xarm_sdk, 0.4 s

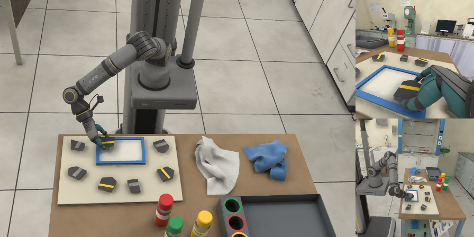R 420 -209 45, 5 64 -77, 100 -9 0, 29, tips 12 10 104, 12 67 105, 5 37 53. Base. Camera 1385 -203 1302, -65 17 -75, 10 99 13
arm.set_servo_cartesian([420.3, -209.0, 45.2, -179.7, -39.7, 84.8])
arm.set_gripper_position(308)
arm.move_thumb(12.1, 10.1, 104.3)
arm.move_index(12.2, 67.0, 105.3)
arm.move_middle(5.2, 36.8, 53.2)
base.move(0.0, 0.0, 0.0)

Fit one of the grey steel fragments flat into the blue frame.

arm.set_servo_cartesian([416.6, -212.0, 36.5, -179.7, -39.6, 84.8])
arm.set_gripper_position(149)
arm.move_thumb(13.8, 23.3, 102.6)
arm.move_index(13.8, 52.7, 103.3)
arm.move_middle(5.2, 36.8, 53.9)
